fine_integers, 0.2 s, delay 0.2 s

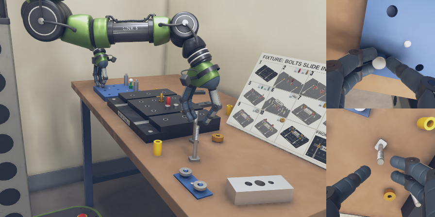R 368 -412 132, 0 0 -100, -41 91 0, 26, tips 0 -22 146, 12 21 146, -12 21 146. L 315 337 40, 0 0 -100, 16 -99 0, 12, tips 0 15 146, 12 -13 147, -12 -14 147. Base. Camera -77 -1020 413, 45 83 -33, 88 -46 5
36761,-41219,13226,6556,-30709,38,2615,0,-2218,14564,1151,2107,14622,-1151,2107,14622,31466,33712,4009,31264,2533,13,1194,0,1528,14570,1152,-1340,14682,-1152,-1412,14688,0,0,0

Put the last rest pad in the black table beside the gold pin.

36775,-41227,13223,6555,-30708,37,2667,0,-2242,14571,1151,2138,14631,-1152,2138,14631,31442,33746,5109,31267,2564,-1,0,0,528,14170,1152,-737,14424,-1152,-612,14388,0,-14,-1
